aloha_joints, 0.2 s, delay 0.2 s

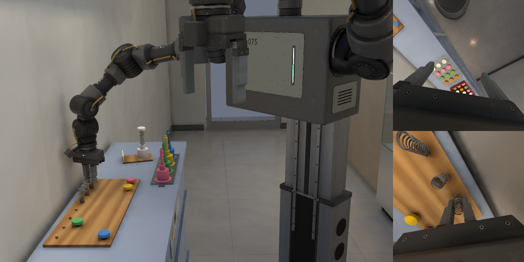R joints 68 72 -108 73 -50 4 -113, 385 -647 46, 0 -1 -100, 45 -89 1, 19. L joints 137 15 -133 78 -75 49 142, 576 236 524, 0 0 -100, 0 100 0, 110. Torso joints 907. Base. Camera 1051 741 657, -63 -73 -28, -75 66 -3
[2.390, 0.260, -2.318, 1.356, -1.309, 0.862, 2.476, 1.00, 1.180, 1.251, -1.882, 1.272, -0.877, 0.063, -1.968, 0.18, 0.907, 0.000, 0.000, 0.000]

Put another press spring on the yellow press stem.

[2.392, 0.261, -2.313, 1.363, -1.309, 0.860, 2.482, 1.00, 1.281, 1.465, -1.831, 1.530, -1.020, -0.008, -1.968, 0.12, 0.906, 0.000, 0.000, 0.000]
